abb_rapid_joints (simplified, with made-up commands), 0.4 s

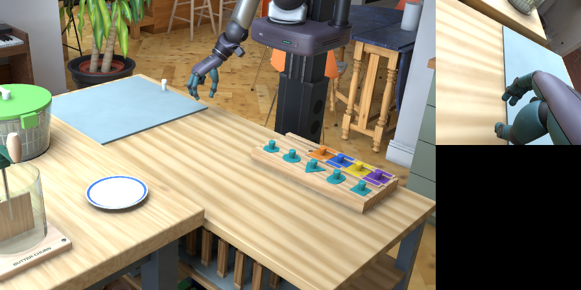R joints -26 48 -25 132 7 -29 31, 437 -25 95, 0 0 -100, 91 -41 0, 36, tips 15 21 124, 24 72 125, 6 72 125, -10 41 66, -21 39 60. Torso joints 846. Base. Camera 1577 1157 751, -64 -62 -46, -71 70 4
MoveAbsJ [-25.9,48.3,-25.1,132.3,6.8,-28.6,31.3], v10, fine, tool0;
g_MoveTo 35.9;
Set_thumb [15.2,21.3,124.4];
Set_index [23.7,72.2,125.4];
Set_middle [6.4,72.1,124.8];
Set_ring [-9.9,40.7,66.2];
Set_little [-21.5,38.8,59.6];
Set_torso [845.6];
Set_base [0.0,0.0,0.0];

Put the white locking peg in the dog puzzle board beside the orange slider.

MoveAbsJ [-7.9,49.0,-26.8,131.0,-0.1,-29.2,34.2], v300, fine, tool0;
Set_thumb [15.3,21.4,124.5];
Set_middle [6.4,72.0,124.8];
Set_ring [-9.9,40.8,66.4];
Set_little [-21.2,38.9,59.7];
Set_base [0.0,-0.2,0.0];
